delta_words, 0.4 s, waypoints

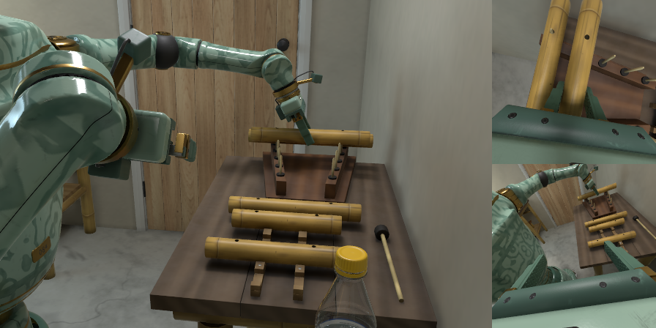R -127 186 558, 6 44 90, 99 9 -11, 110. L 169 387 1234, 46 88 -7, -15 -1 -99, 37. Base. Camera 1287, 0 35 94, 100 0 0

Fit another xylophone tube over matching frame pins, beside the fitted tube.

R right 0 L down 23 tipaway 0 close 37 B500500500
